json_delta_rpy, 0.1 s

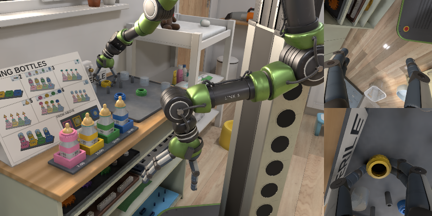R 427 -665 21, 0 0 -100, -99 11 0, 46, tips 0 -31 145, 12 31 147, -12 32 146. L 258 219 48, 30 0 -95, -95 0 -30, 126, tips 0 75 145, 12 -74 147, -12 -74 147. Base. Camera 429 911 592, -18 -89 -41, -98 17 5

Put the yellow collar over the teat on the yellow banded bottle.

{"right": {"grip": 0.24}}
